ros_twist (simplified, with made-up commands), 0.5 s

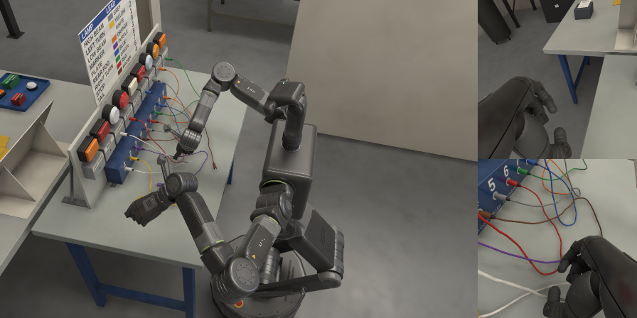R 470 -101 89, 39 15 -91, -3 -98 -17, 11, tips 18 28 106, 17 66 108, 7 44 74, -10 41 66, -21 39 60. L 430 339 280, 22 -26 -94, -75 -66 0, 12, tips 17 -28 106, 18 -66 107, 7 -44 74, -10 -40 66, -22 -39 60. Base. Camera 67 969 1299, 8 -68 -73, -98 -20 8

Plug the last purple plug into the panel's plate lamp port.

right_twist: {linear: {x: -0.007, y: 0.168, z: -0.081}, angular: {x: -0.27, y: -0.18, z: 0.51}}
right_gripper: {position: 0.011}
right_thumb: {thumb_x: 0.000, thumb_y: 0.000, thumb_z: 0.000}
right_index: {index_x: 0.000, index_y: 0.000, index_z: 0.000}
right_middle: {middle_x: 0.000, middle_y: 0.000, middle_z: 0.000}
right_ring: {ring_x: 0.000, ring_y: 0.000, ring_z: 0.000}
right_little: {little_x: 0.000, little_y: 0.000, little_z: 0.000}
left_twist: {linear: {x: 0.001, y: 0.002, z: -0.001}, angular: {x: 0.00, y: 0.00, z: 0.00}}
left_gripper: {position: 0.012}
left_thumb: {thumb_x: 0.000, thumb_y: 0.000, thumb_z: 0.000}
left_index: {index_x: 0.000, index_y: 0.000, index_z: 0.000}
left_middle: {middle_x: 0.000, middle_y: 0.000, middle_z: 0.000}
left_ring: {ring_x: 0.000, ring_y: 0.000, ring_z: 0.000}
left_little: {little_x: 0.000, little_y: 0.000, little_z: 0.000}
cmd_vel: {linear: {x: 0.000, y: 0.000}, angular: {z: 0.000}}
